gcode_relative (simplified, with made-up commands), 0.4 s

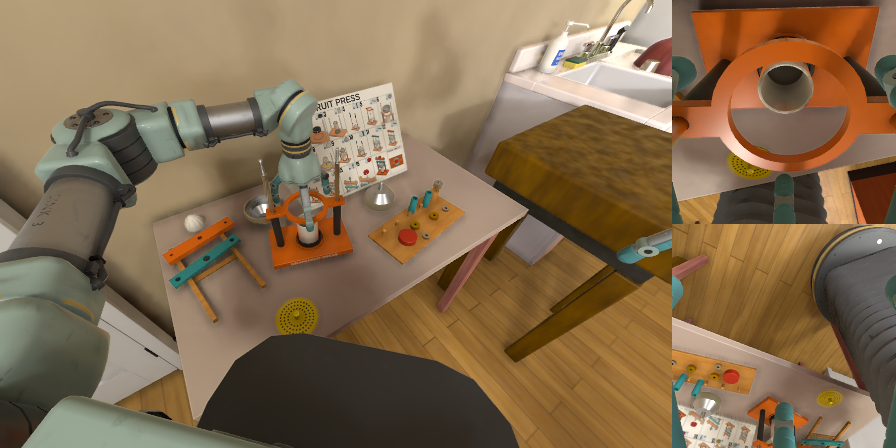R 333 -371 340, 0 0 -100, -64 77 0, 142, tips 0 -82 147, 71 41 147, -71 41 147. L 558 188 152, 1 0 -100, 83 -56 1, 133, tips 0 75 147, 63 -37 147, -65 -37 147. Base. Camera 104 15 599, 67 14 -73, 20 -98 0

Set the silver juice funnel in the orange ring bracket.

T2 G91 G1 X0.4 Y0.6 Z6.7 A0.0 B0.0 C0.0 S133.0
T2 M100 (thumb) 0.0 -1.1 0.0
